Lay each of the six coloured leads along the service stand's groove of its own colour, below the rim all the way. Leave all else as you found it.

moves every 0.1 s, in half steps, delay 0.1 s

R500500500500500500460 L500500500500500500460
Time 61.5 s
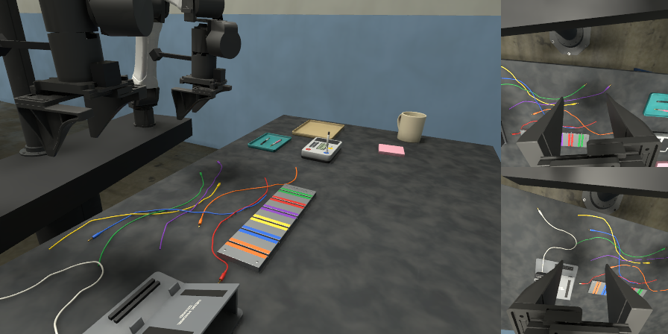C524 R437537358500600501530499596075 L461547442501600499530500595075

R505502505499498494460 L504500499499502496460
R513504514496498489460 L510498498496504489460
R526514530493496477470 L522498498491506477472
R539522545491492463500 L534498497485510466500
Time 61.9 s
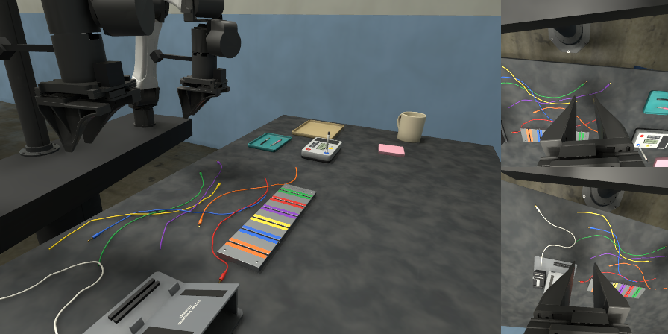C524 R439538359505600499529499596023 L462548441505600498531500595022

R552528555489488453500 L544498494481512457500
R560530558488488449500 L547498491480514451500
R560530556488490451500 L547500491483512454500
R552528549490492457500 L542502494484510460500
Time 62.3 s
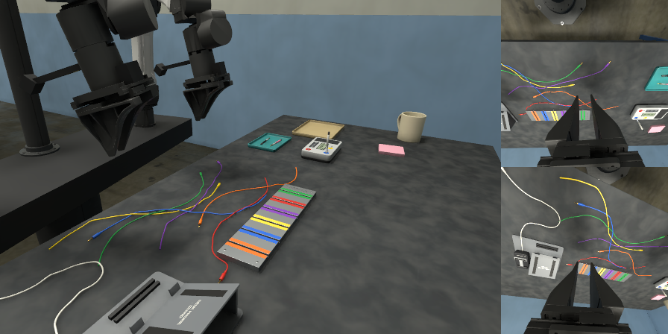C524 R450544370535594494521499598021 L471548440532593486538501592021

R540520539492494467500 L532502496488508470500
R525510526496496478500 L518500497492506479500
R513502514498498488500 L512498498495504487500
hold
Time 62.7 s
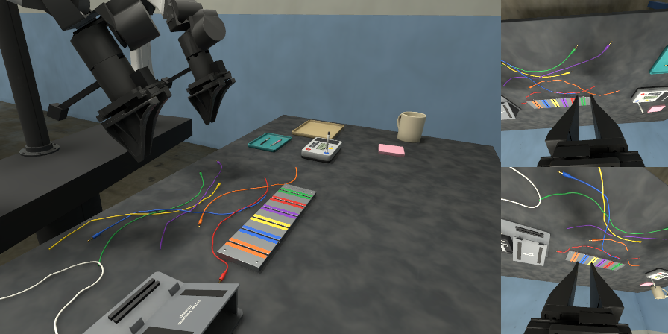C524 R457548376552585492516499599021 L476549439547585478542500591021

R500498502499500496500
hold
hold
R505502503500506500500 L500502502502510500500
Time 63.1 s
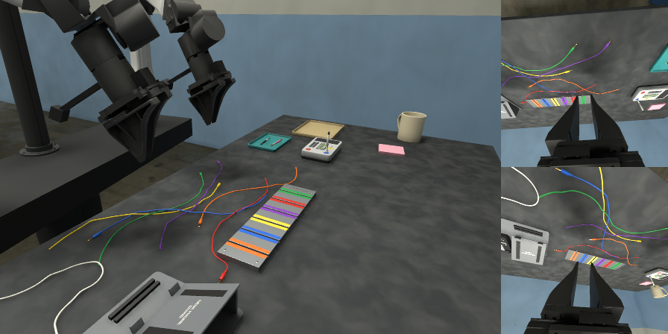C524 R457549377552585492516500599021 L476549439548585478543500590021

R512508508499516506500 L501510504509522504500
R523516514500536510500 L497518507520544506500
R534520520500554512500 L496524511528566509500
R539528521498568513500 L496526511531586510500
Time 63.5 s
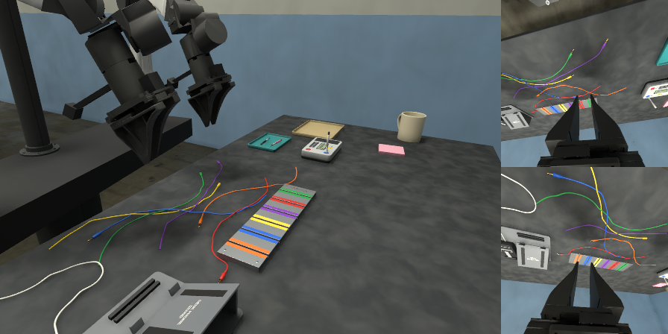C524 R460551379546587484532500595021 L476551440541588476560494579021

R541534521496574509500 L496526511529596511500
R541540521491576504500 L497526507522602510500
R540544519485576499500 L498524502516606509500
R542548514480572494500 L499522494510604508500
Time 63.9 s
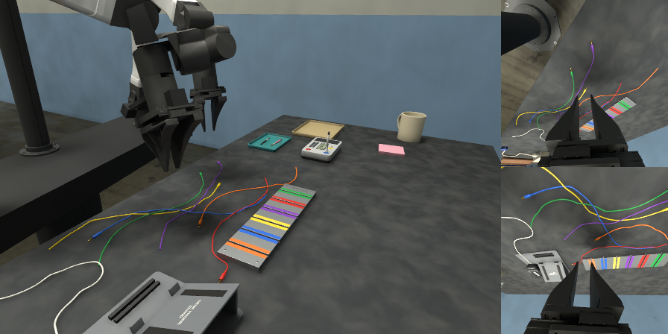C524 R468557383529588463574505568021 L475556442518594472597489524021

R541550510477568488500 L498520488504602509500
R536550507475558487500 L497518484498590509500
R529544504477546484500 L497516484493576507500
R521534502481532487500 L497512486493556505500
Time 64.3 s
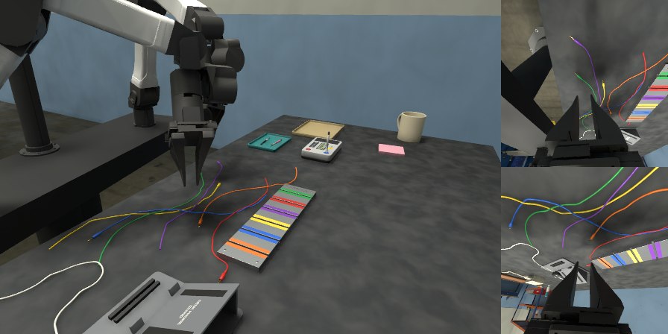C524 R475566384514580441596504529021 L474560440494595470591493460021

R514522499488520490500 L500508490494536503500
R508514500493512495500 L501504494498520502500
R504510499
R502508500496500501500
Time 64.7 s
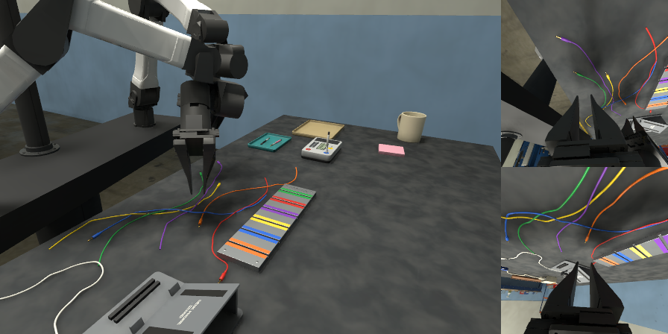C524 R477569384511575435599500516021 L474561438485594469580493440021

hold
hold
R500514500
R498528498496496503500
R496546499495494505500
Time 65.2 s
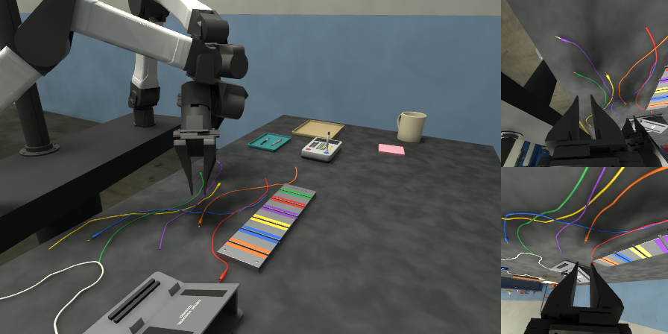C524 R478569385511575435599500516021 L474561438485594470580493440021

R494560499
R496560499497496505500
R496556499498496502500
R496546499
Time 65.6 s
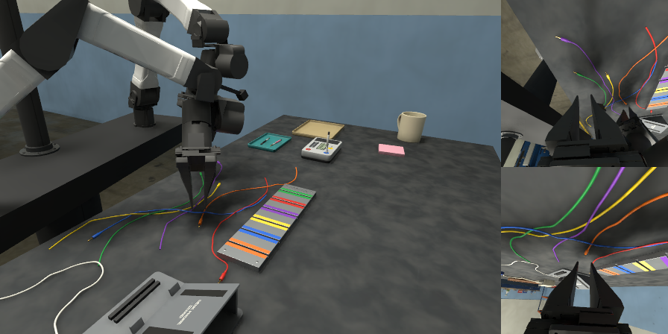C524 R477578385511575434598501518021 L474561438485594470580493440021

R495536497
R496528499
R496524499
R495522497
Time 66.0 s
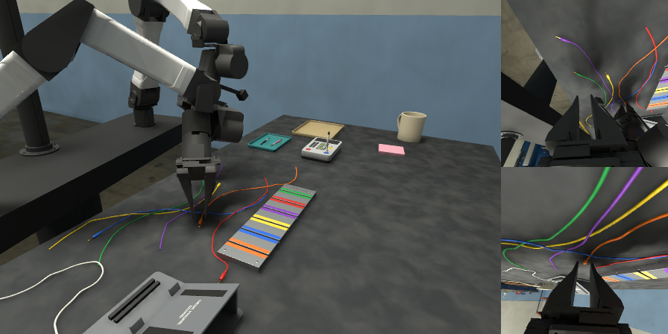C524 R477583385512575435598501519021 L474561438485594470580493440021

R496522499
R496520499
R495522497
R495524497
R494526499497498505497
hold
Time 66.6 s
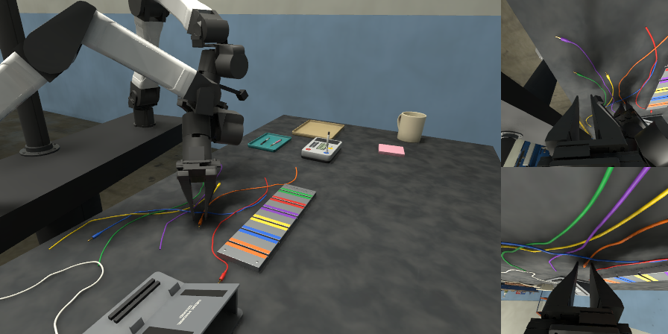C524 R477584385512575435598501519021 L474561438485594470580493440021

R495526497
R495526497497498505497
hold
R493526497497500505497
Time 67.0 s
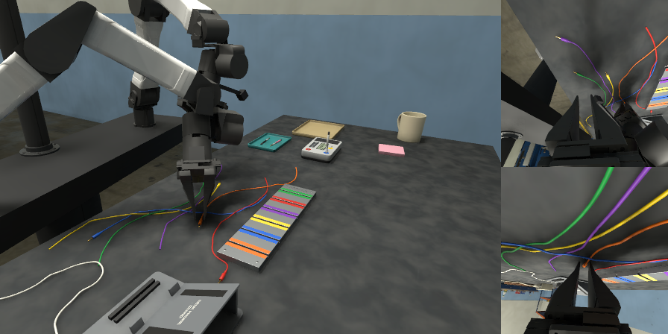C524 R478584385513574434598501519015 L474561438485594470580493440021

hold
R493526497499500504497
hold
R492528500499498504497
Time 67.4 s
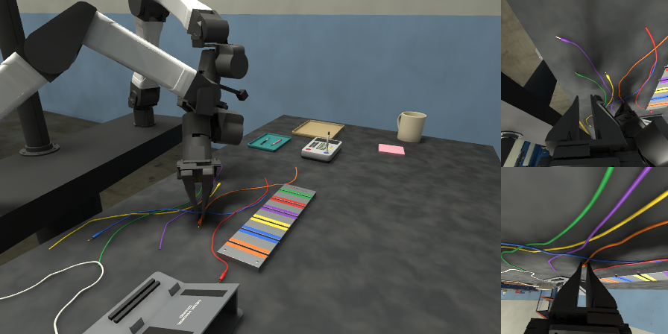C524 R478584385513574434598500519009 L474561438485594470580493440021

R491528498
hold
hold
hold
R491528498499500504496
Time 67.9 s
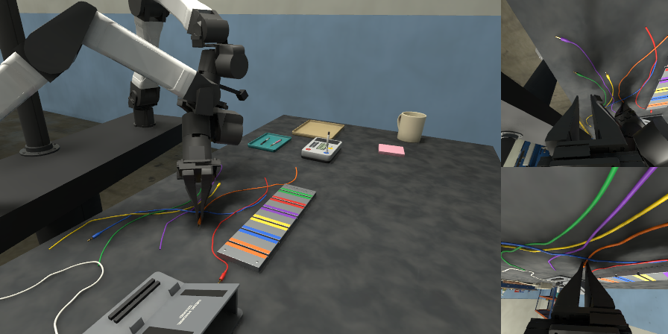C524 R478584385513574434598500520005 L474561438485594470580493440021

hold
hold
R498506498502502502508 L499502496498500502500
R502484498504504499500 L498502492499498504500
R501468494506508499500 L499500486499498504500
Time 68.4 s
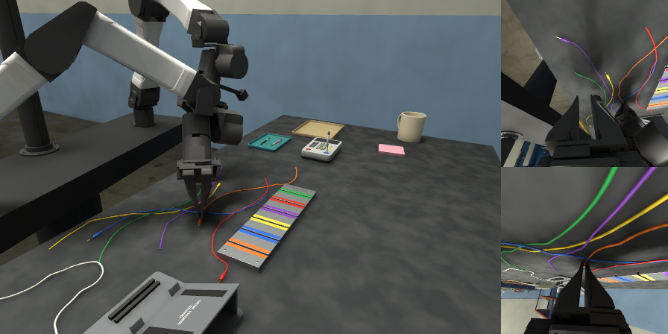C524 R478584384513574434598500520004 L474561438485594469580493440021

R495452483506514499508 L499500476497498505500
R483446465504520501500 L501500463495496507500
R468446449503524504500 L503500451494496509500
R457458437501528506500 L509500433492498510500
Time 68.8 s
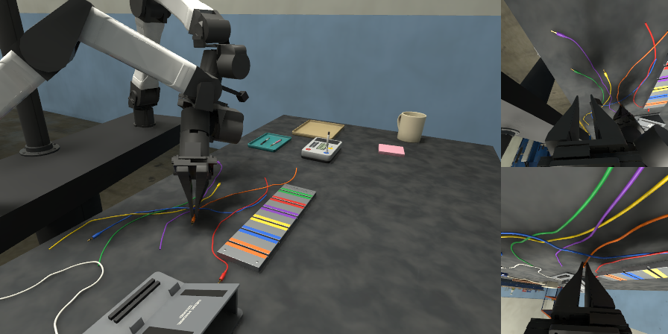C524 R475580380505575434599504513005 L474561434483593467581494441021

R445474427502530508500 L513500418492498510500
R440488422502530508500 L513504402492498510500
R439496418502528508500 L510512394492500510500
R442496420503526506500 L505520389492502510500
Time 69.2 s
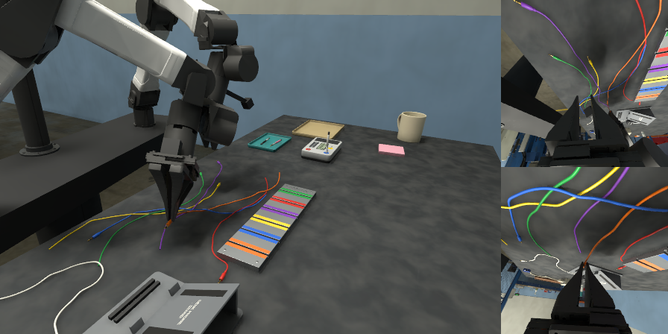C524 R467575369492575434600508496005 L477561422480590462582494443021

R442496422503526506500 L500526386492504512500
R442500424505524505500 L492532383492504512500
R445506427505522505500 L486538387492506512500
R451512438503520504500 L477540405494506509500
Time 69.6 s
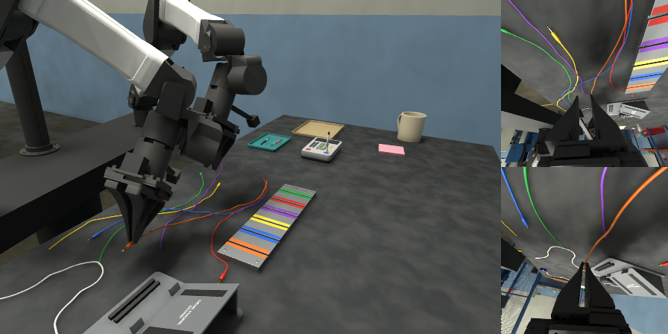C524 R454576351475574438596515478005 L479564397475586455581494442021

R462514450502516502500 L477538423496504509500
R473512465502510502500 L478534449500504508500
R483506477502506500500 L483524467
L485518485501502506500
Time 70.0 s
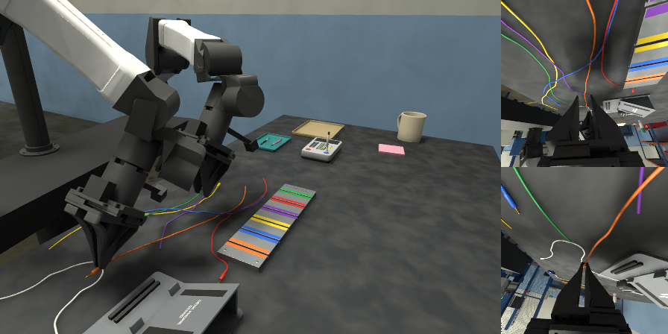C524 R446579341466574442593518468005 L476569380471582451580493440021

hold
R500494498 L493506497501500504500
hold
L498508498
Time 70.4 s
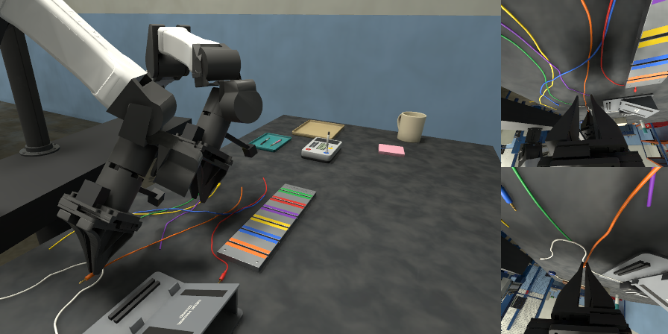C524 R445580340465574442593518467005 L475571379469582452579494439021

L505522503500502502500
L509536506500504502500
L512552508500506502500
L512562512503506504500
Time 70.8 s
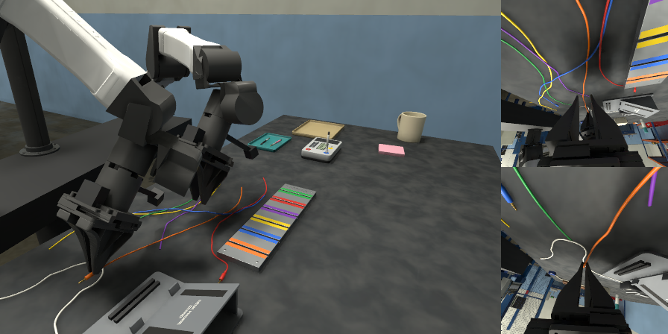C524 R445580340465574442593518467005 L476573379469582452578493438021

L508560511
L503550507
L499536504500502502500
L498530502
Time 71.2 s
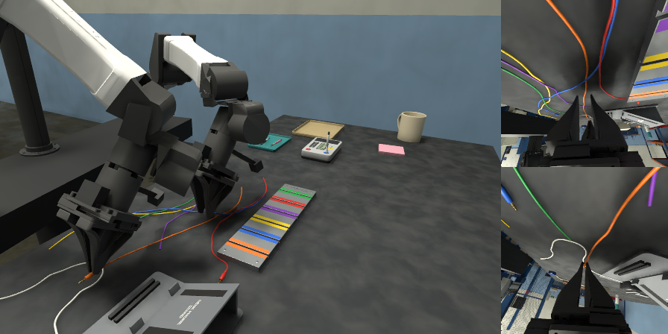C524 R445580340465574442593518467005 L478580380468582453577494436021

L498526502
L498522500
L498522502
L501524504
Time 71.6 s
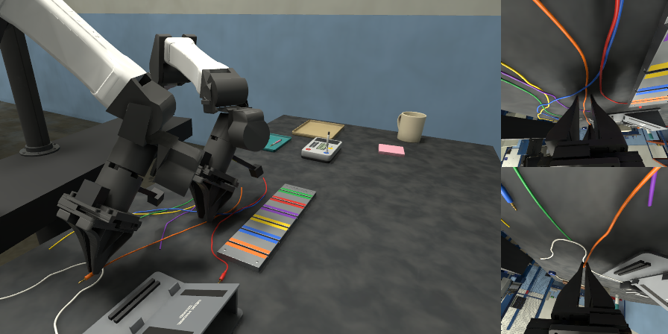C524 R445580340465574442593518467005 L478583380467582453577494436021

L499526504
L497528505502500502497
L497530505
L499530506504500501497
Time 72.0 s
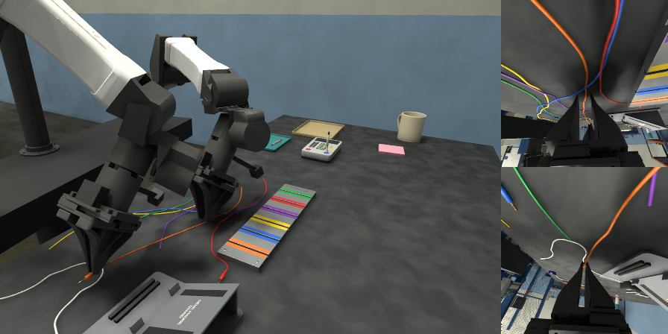C524 R445580340465574442593518467005 L478583380467581452576493436018

hold
L500530508504500501497
hold
L495530507505500503497
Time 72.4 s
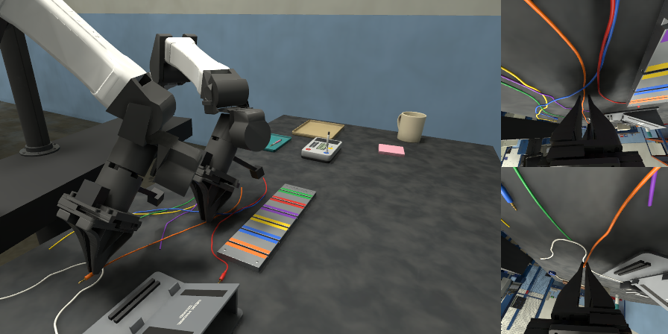C524 R445580340465574442593518467005 L478583379467581452577493436012

hold
L495530507506500501497
hold
hold
